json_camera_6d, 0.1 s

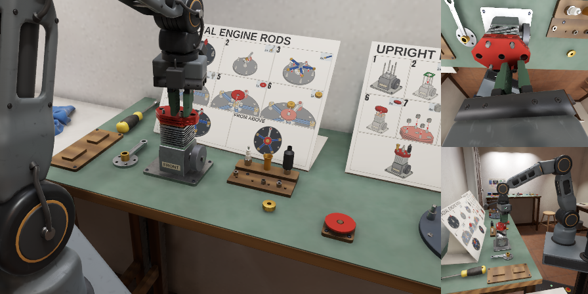R -79 -79 824, -2 88 47, 99 9 -13, 15. Base. Camera 488, 2 -88 -48
{"arm": {"position": [-0.079, -0.079, 0.824], "rotation": [0.158, -0.464, 0.871, 0.987, 0.090, -0.131], "gripper": 0.015}, "base": [0.000, 0.000, 0.000]}

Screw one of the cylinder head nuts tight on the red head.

{"arm": {"position": [-0.079, -0.079, 0.824], "rotation": [-0.305, -0.455, 0.837, 0.952, -0.132, 0.275], "gripper": 0.015}, "base": [0.000, 0.000, 0.000]}
